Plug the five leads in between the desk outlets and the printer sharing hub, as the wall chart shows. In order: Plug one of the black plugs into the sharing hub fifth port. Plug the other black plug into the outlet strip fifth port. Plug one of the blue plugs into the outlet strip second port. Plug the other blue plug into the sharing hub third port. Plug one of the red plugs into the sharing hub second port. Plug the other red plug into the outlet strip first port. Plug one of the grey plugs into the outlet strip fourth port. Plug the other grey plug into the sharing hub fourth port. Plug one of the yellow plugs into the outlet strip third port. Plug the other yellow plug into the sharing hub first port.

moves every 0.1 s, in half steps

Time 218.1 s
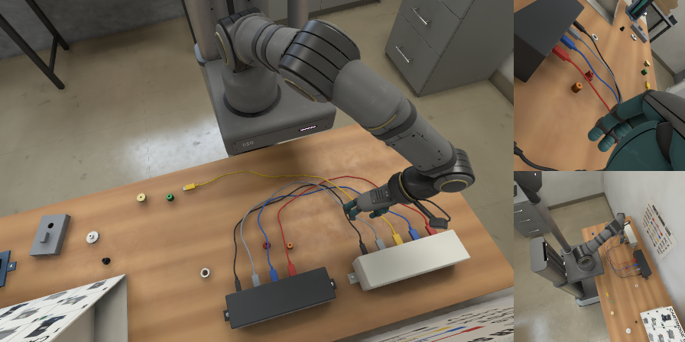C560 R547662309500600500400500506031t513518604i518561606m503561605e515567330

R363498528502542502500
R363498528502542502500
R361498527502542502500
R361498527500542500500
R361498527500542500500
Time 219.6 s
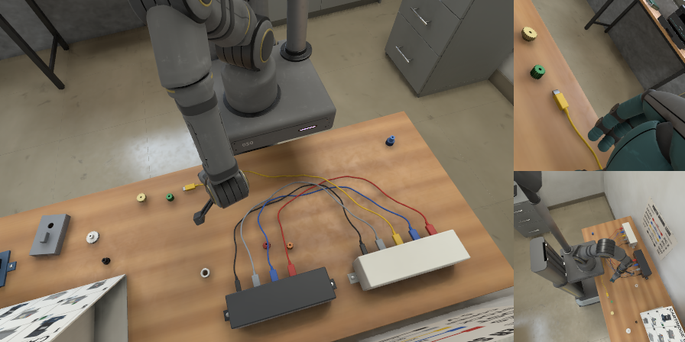C560 R458662329500600500446500584031t513518604i518561606m503561605e470545343

R387492575500542500500
R396498581500542500500
R416528570500536500500
R439558554502526502500
R466568530502516502500
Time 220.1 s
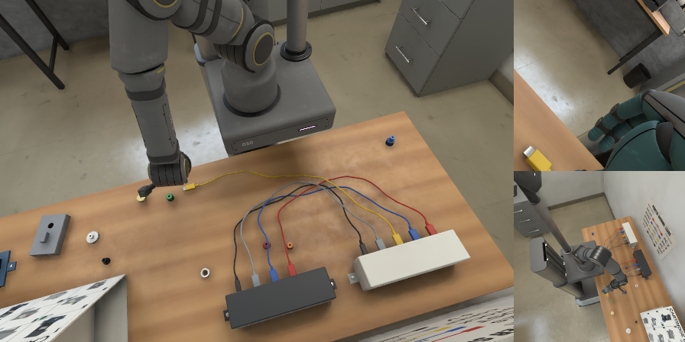C560 R437665344501600500472500596031t513518604i518561606m503561605e459547348

R483556513
R495532503
R500514502
R500504500
hold
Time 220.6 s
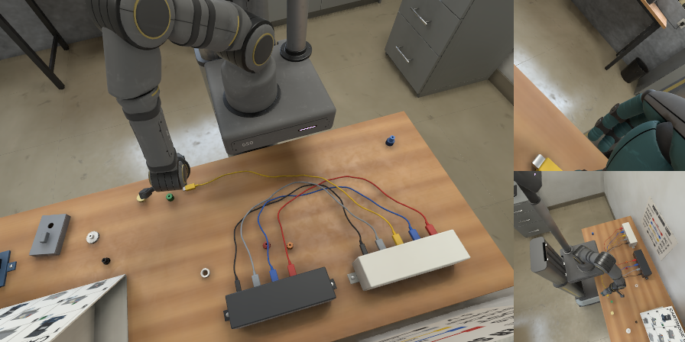C560 R435673346500600501476499597031t513518604i518561606m503561605e455552344

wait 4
R502500498
hold
hold
hold
R500514500
R500530498
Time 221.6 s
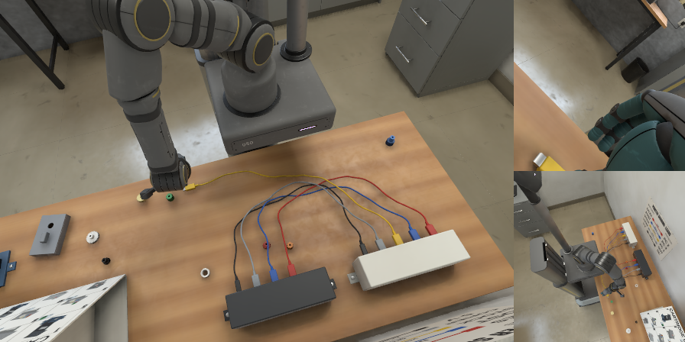C560 R435674346500600500476500597031t513518604i518561606m503561605e455553344

R502548498
R503556496500498500500
R502558498
R500550498
R500538498
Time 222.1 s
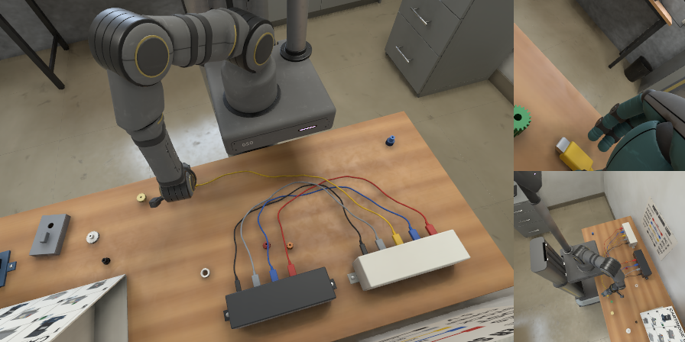C560 R435686346500600501475499597031t513518604i518561606m503561605e452562338

R500526498
R500514500
hold
hold
Rt500503500i500496500m500497500
Rt500505500i500494500m500495500
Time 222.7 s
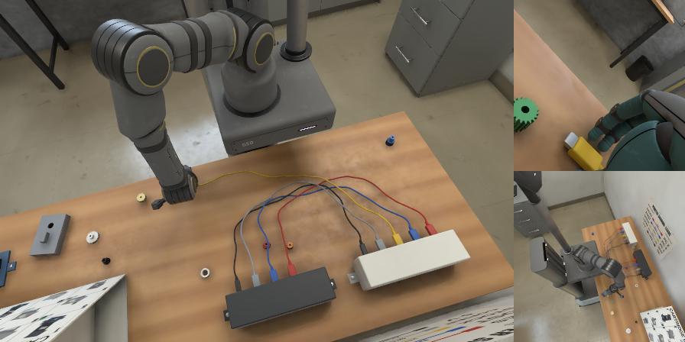C560 R435688346500600500475499597030t513518604i518560606m503560605e451565336

Ri500494500m500494500
Rt500504500i500494500m500494500
Rt500503501i500494500m500494500
Rt500503501i500494500m500494500
Rt500504500i500493500m500494500
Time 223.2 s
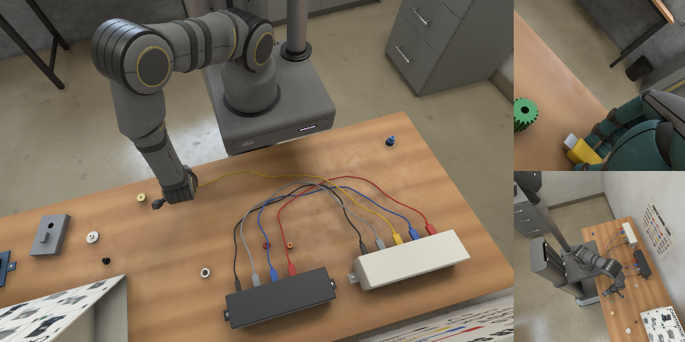C560 R435688346500600500475500597015t513524605i518552606m503551606e451565336

Rt500502499i500497499m500499499
Rt500509497i499494497m501498498
Rt501517495i499491496m501496498
Rt502520494i499489496m501494498
Rt502519494
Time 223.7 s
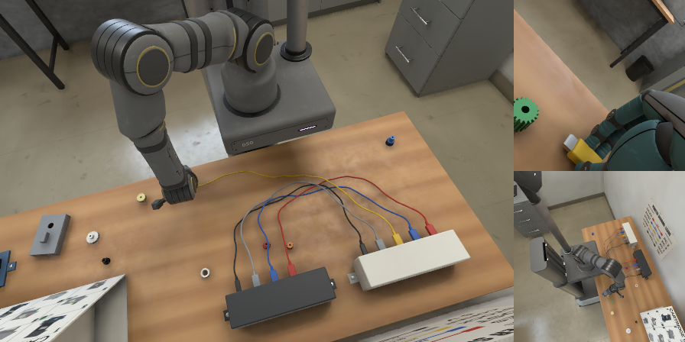C560 R435688346500600500475500597012t513525605i518550605m504550606e451565336

Ri499488496m500493497
hold
hold
R502472498500498500500
R505444495500496500500
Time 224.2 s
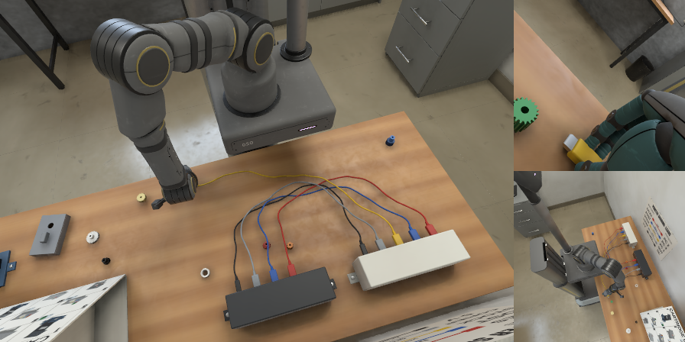C560 R435687346500600500475500597012t513526605i517550606m503550605e452564337

R515414486500486500500
R525402476500476500500
R537410466500464500500
R544426459500458498500
R553444455502456498500
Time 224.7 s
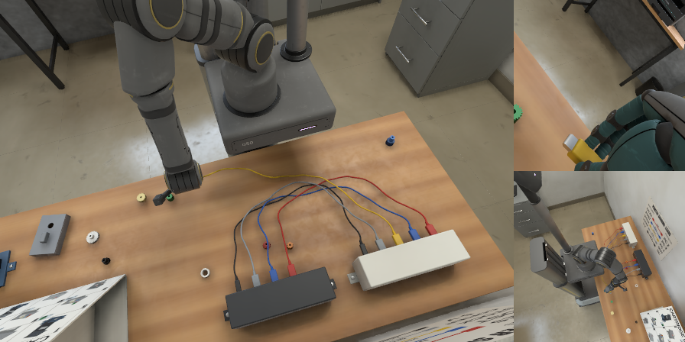C560 R441669340500600500456500590012t513526605i517550606m503550605e461548344

R560452450502456500500
R573460444502456500500
R586466441500456500500
R599478439500456498500
R606488442500456498500
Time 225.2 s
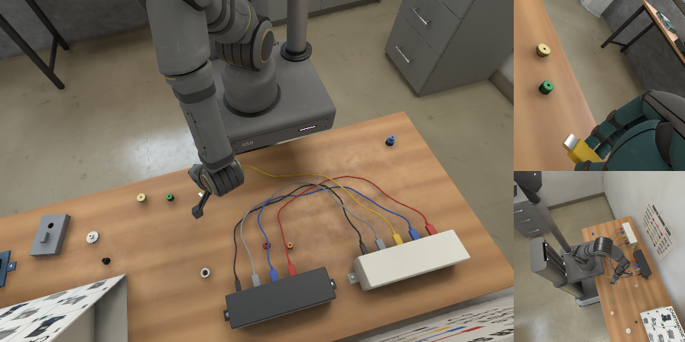C560 R458660329500600500429500570012t513526605i517550606m503550605e472543345

R611496447500456500500
R615502450500456500500
R613506452500456500500
R608506455500456498500
R602504456500454498500
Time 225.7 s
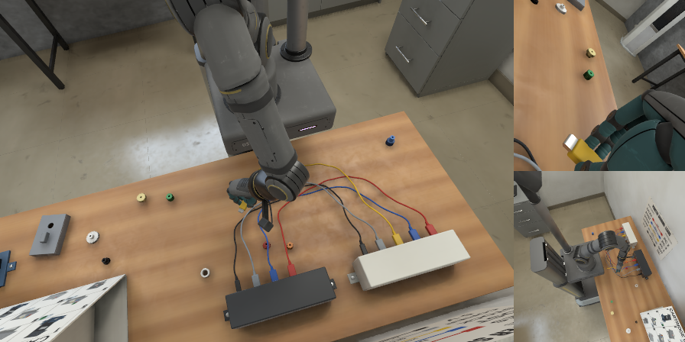C560 R482660318499600501410499543012t513526605i517550606m503550605e483546339

R598504455500454498500
R592504454500456498500
R586504451498456498500
R579502447498456500500
R572500442498454500500
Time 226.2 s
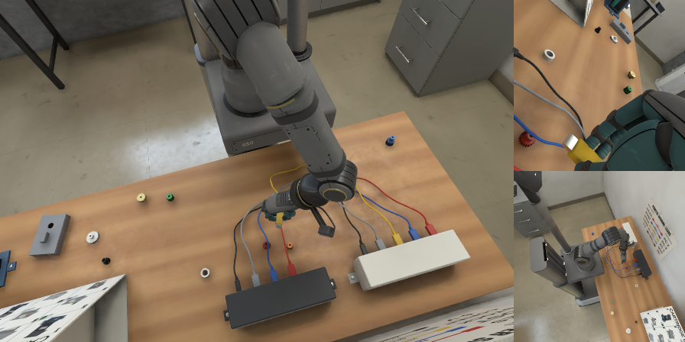C560 R502661307500600501400500510012t513526605i517550606m503550605e492551334

R563504434500456500500
R554514429500456498500
R542542437500464498500
R530568449498472498500
R518580467498482500500
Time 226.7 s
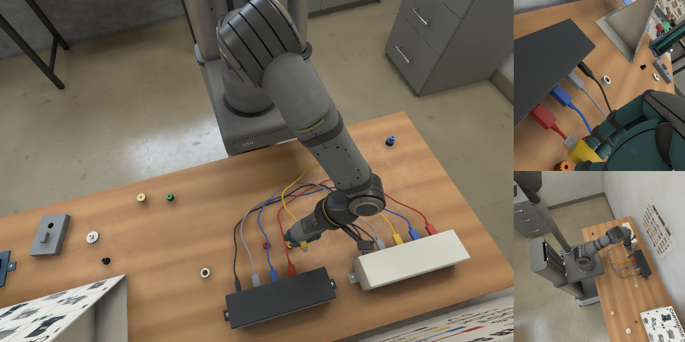C560 R514667294500600501402500480012t513526605i517550606m503550605e498560328

R508572477
R503554482
R501534484
R500518488
hold
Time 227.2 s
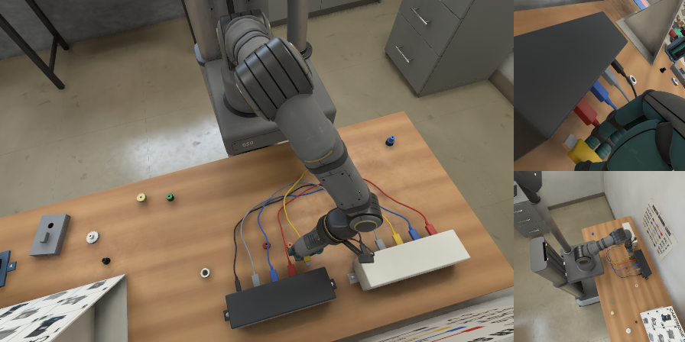C560 R516679290500600500403500476012t513526605i517550606m503550605e501569324

hold
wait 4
R498500502
hold
hold
hold
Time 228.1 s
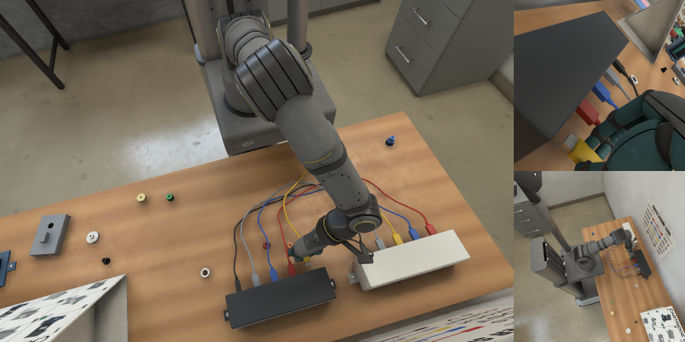C560 R515679290500600500403500476012t513526605i517550606m503550605e501569324

R502500488
R506502481500498500500
R506502477
R506502481
R503500486
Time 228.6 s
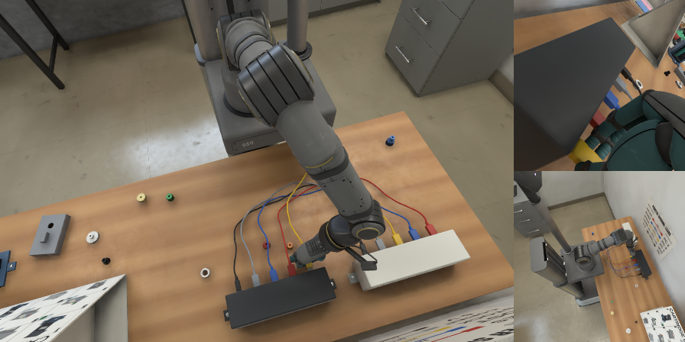C560 R517680286500600500403500475012t513526605i517550606m503550605e502571323

R503498492
R505496495
R507496497
R509496498
hold
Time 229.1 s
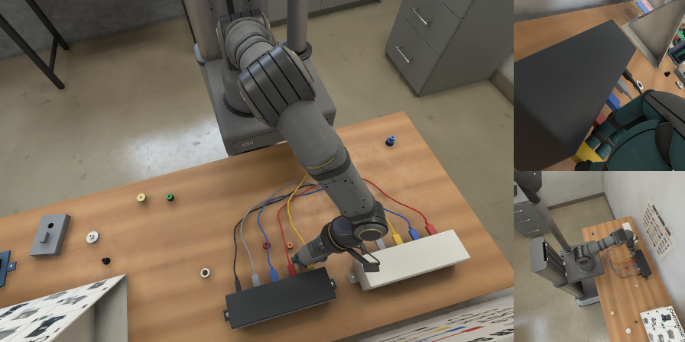C560 R518679286500600500403500475012t513526604i517550606m503550605e502571323

R503500494
R499502492
hold
R499502494
hold
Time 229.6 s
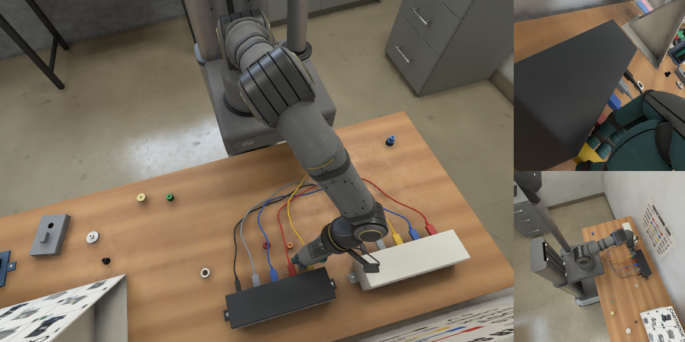C560 R517679285500600500403500475012t512526604i517550606m503550605e502572323

hold
Rt504517494i500487494m500494497
Rt504521492i500484493m500492496
R501500494500504500500t506531485i499478489m501489495
R501500494500506500500t506534482i498476488m501488494
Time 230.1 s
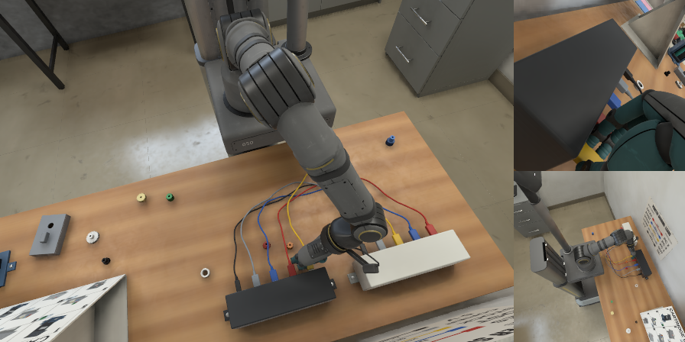C560 R517680285499600501403500477011t512527604i518550605m503550605e502572323

R503498492500506498500t506534482
R503498492498506498500m501487494
R506498489498506500500
R506500487498508500500
R507500483500508500500
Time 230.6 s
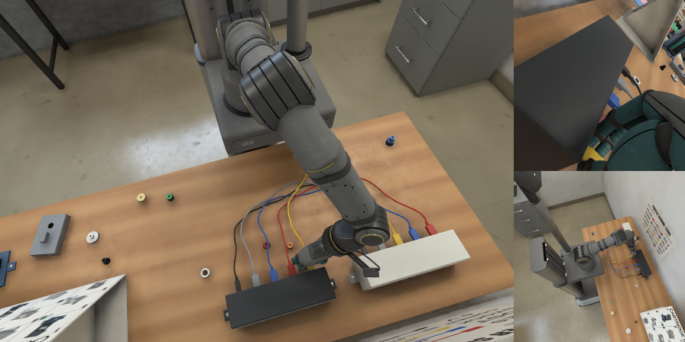C560 R518680285499600501402499482011t511527604i519550606m504551606e502573322

R507500483m500485493
R508498481
R508498479498502498500
R506498479t507533482m500486493
R505500483
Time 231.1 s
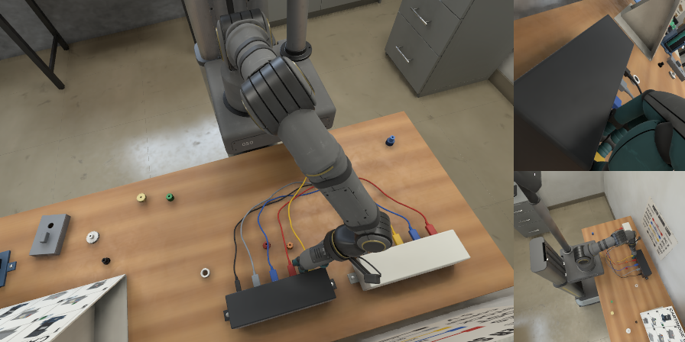C560 R518680283499600501401500485011t509528604i518550606m502552606e502575322

R503498484
hold
hold
R501498492498496500500t509530485i498478489m503486493
R501498496498492500500t508525490i498482492m503488495
R499498504498490500500t508521492i499484494m502490496
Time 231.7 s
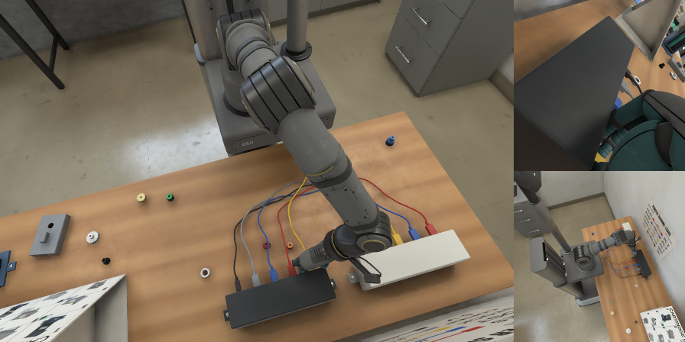C560 R518680283499600501401500483011t509528604i516550605m503552606e502575322

R496498509498490498500t507518493i500486494m501491496
Rt506516495i501487496m501492497
Rt504514495i499488496m501493497
R499498504t502514495i500490496m500494497
Rt502513496i500490496m500495498
R499498504t501512496i500491496
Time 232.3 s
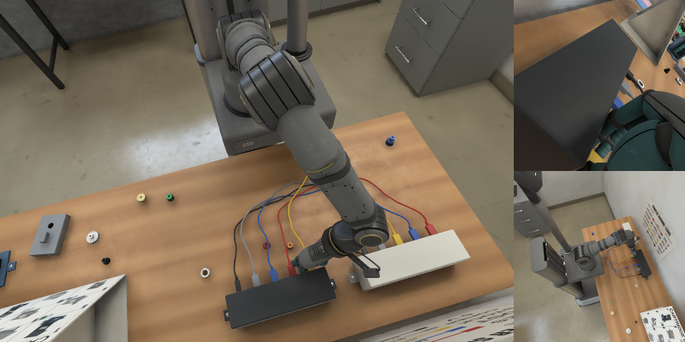C560 R518680284500600500402500479012t512526604i518550606m504551606e502573322

Rt501509498i499493498m500497499
R500498500502500502500t500503499i499498499m500499499
R500498498t500499500i499500500m500501500
Rt500499500i500501500m500501500
R500496498
R500486500t500499500i500501500m500501500
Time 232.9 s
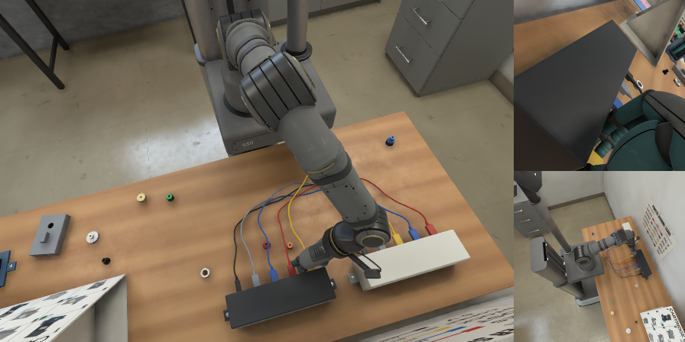C560 R518679284499600501402499479016t511524604i518552606m504553606e502573322

R500472502t500498500i500502500m500502500
R497446508t501493500i500509499m500509499
R496422513t501499500i500503499m500503499
R494404519t501496500i500506500m500505500
R493398525t501498500i500502500m500502500
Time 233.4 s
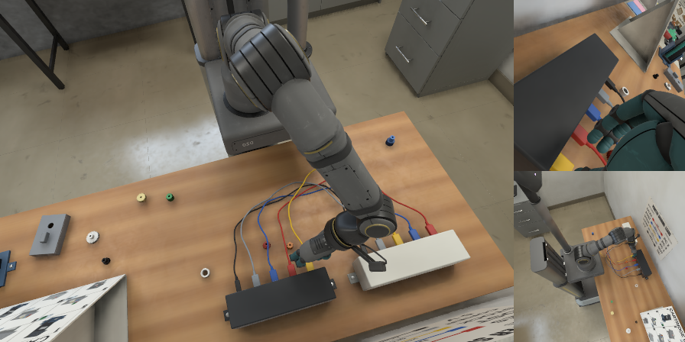C560 R517667285500600500402500479025t512520604i518558605m504559605e499563326

R493408525t501497500i500503500m500503500
R494426521
R496454511t500499500
hold
hold
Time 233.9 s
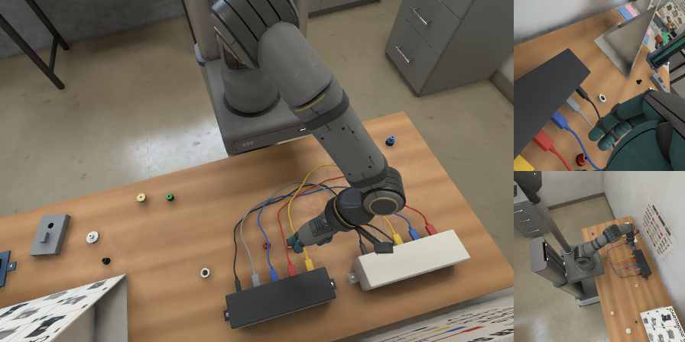C560 R516653289499600500402499479031t513518604i518561605m504561605e496553333

hold
hold
hold
hold
hold
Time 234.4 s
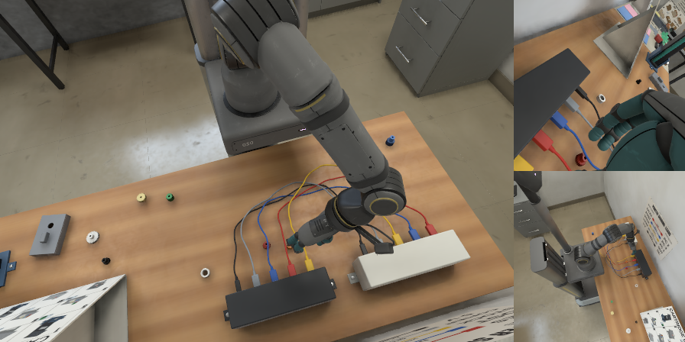C560 R516653289499600500402499479031t513518604i518561605m504562605e496553333

hold
hold
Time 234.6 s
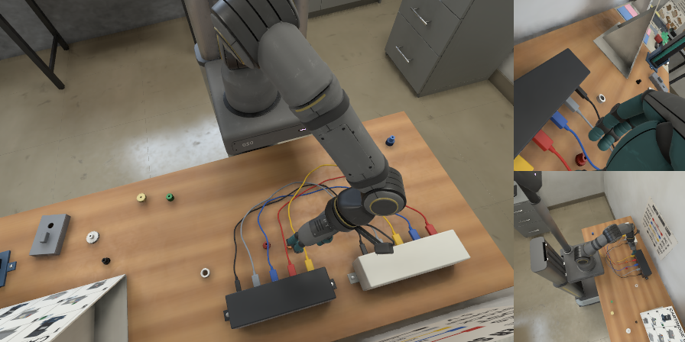C560 R516653289499600500402499479031t513518604i518561605m504562605e496553333

hold
hold
hold
hold
hold
R500498500
done
